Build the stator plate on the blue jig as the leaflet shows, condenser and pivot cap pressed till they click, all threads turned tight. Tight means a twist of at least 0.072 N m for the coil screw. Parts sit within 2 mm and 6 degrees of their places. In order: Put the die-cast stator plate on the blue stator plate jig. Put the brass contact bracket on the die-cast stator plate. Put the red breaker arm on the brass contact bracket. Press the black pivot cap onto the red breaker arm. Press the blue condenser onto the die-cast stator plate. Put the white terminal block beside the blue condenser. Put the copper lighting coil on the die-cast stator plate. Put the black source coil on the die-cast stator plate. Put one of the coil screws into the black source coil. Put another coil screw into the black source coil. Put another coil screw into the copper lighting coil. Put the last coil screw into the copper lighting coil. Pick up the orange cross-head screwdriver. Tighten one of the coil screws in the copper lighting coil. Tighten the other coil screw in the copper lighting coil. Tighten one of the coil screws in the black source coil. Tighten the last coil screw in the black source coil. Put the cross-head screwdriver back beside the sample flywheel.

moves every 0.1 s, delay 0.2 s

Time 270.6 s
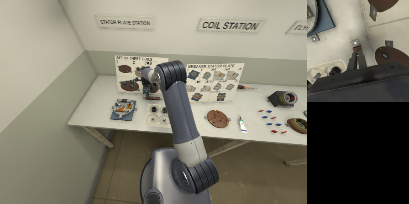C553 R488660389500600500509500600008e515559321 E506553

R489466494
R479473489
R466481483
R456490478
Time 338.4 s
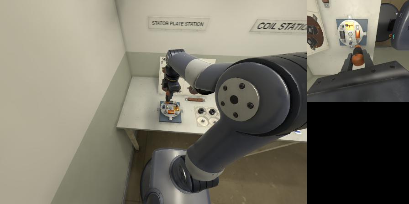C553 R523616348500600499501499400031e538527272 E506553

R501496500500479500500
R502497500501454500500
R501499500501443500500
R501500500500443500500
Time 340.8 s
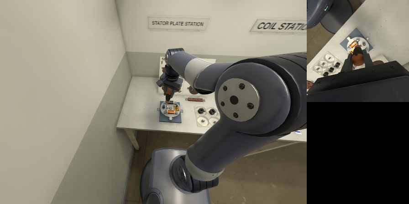C553 R522615349500600499404500529031e538527272 E506553

R500504500500521500500
R500503500500545499500
R501503501500556499500
R501503500500557500500
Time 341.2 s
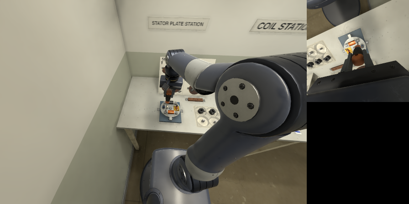C553 R522616349500600499405500533031e538527272 E506553

R501503501500559500500
R501503501500558499500
R501503501501558499500
R501503500501559499500
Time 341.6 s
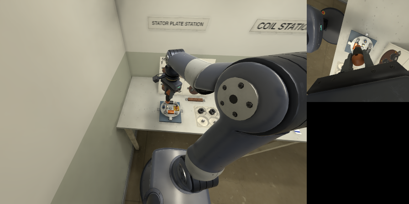C553 R522616349499600499462500592031e538527273 E506553

R502503501501558499500
R502503501501558499500
R502503501501559499500
R502503500501559499500
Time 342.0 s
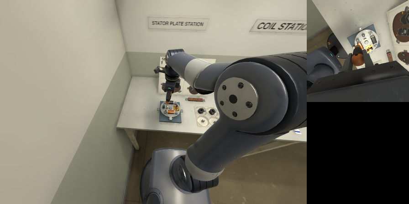C553 R523616349500600500544501590031e538527273 E506553

R502503500501559499500
R502503500501558499500
R502503500501557499500
R502503500501557499500
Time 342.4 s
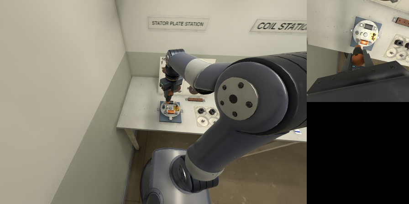C553 R523616349500600500599500514031e538527272 E506553

R502503500501558499500
R501503499500558499500
R501503499500558499500
R501503499500558498500
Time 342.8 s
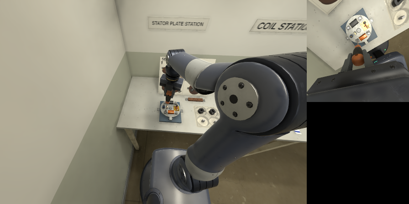C553 R523616349500600499583500444031e538527272 E506553

R501503499500558499500
R501503499500555499500
R501503499500542499500
R501503499500525499500
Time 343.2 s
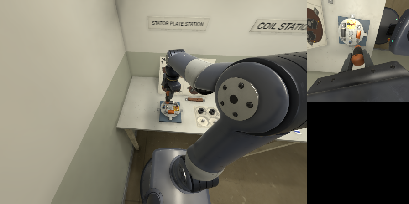C553 R523616349499600499512499401031e538527272 E506553

R501503500500512499500
hold
hold
R501503499
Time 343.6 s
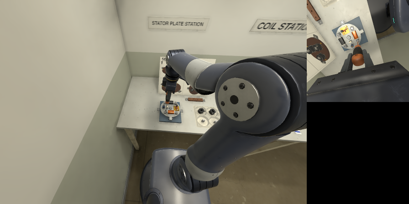C553 R523616349500600499481499402031e538527272 E506553

R501502499
R501499499
R501496500500497499500
R501495500501476500500
